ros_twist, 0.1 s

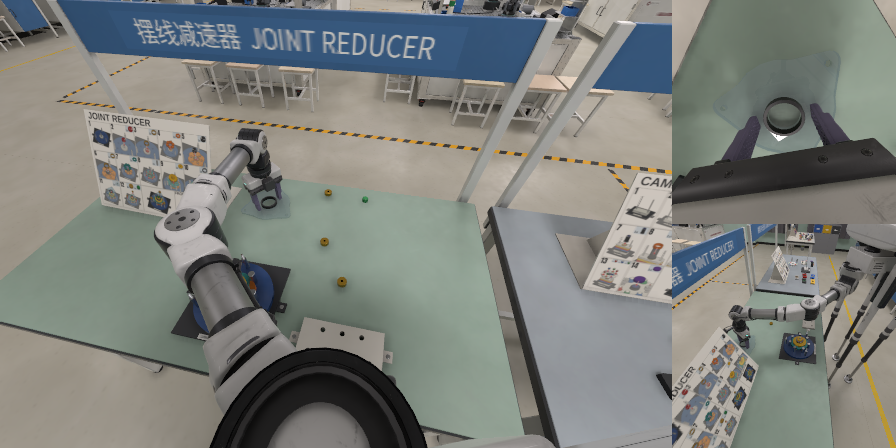R 904 120 819, 1 0 -100, 55 -83 0, 71. Base. Head -9 49. Camera 247 -12 1418, 65 -10 -75, -15 -99 0

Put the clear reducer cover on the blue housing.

twist: {linear: {x: 0.000, y: 0.001, z: 0.000}, angular: {x: -0.09, y: 0.01, z: 0.00}}
gripper: {position: 0.031}
cmd_vel: {linear: {x: 0.000, y: 0.000}, angular: {z: 0.00}}
head: {pan: 0.00, tilt: 0.00}
